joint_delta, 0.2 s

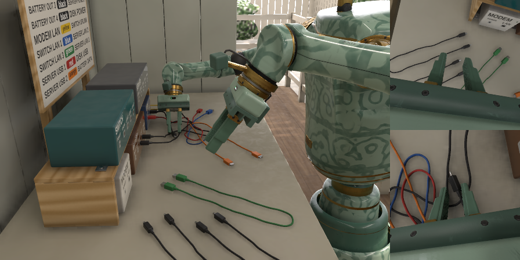R joints 70 35 -60 75 -112 89 91, 580 -144 839, -2 58 -81, 100 4 0, 23. L joints 22 96 1 127 104 -82 64, 475 404 1041, 57 1 -82, 1 -100 -1, 30. Torso joints 257. Base. Camera 508 1022 1324, 0 -92 -39, -100 1 -2

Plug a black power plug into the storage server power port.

R499505501501501501497499 L497501503500500501500500 B500500500
